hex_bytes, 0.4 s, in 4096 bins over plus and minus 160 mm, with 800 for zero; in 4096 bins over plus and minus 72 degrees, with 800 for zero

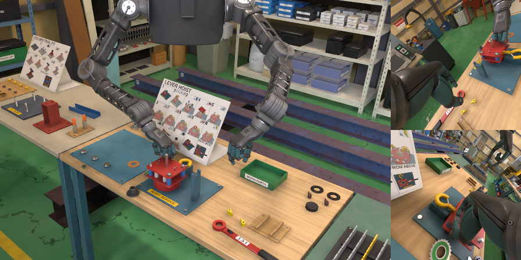R -110 862 1392, 1 100 1, 87 -1 -50, 6, tips 18 33 106, 18 63 108, 7 44 72, -10 40 64. L 169 732 1178, 0 100 1, 93 -1 37, 17, tips 15 -25 125, 15 -70 125, 6 -43 74, -10 -40 66. Base. Camera 947, 1 46 89, 100 -2 0

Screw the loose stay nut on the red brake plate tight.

7F87FD7EC7FD7FFCCDFFF80280F7FE8017F37FE8018017DE8008017D5800800800800800800D38800800800800800800800800800800800800800800800
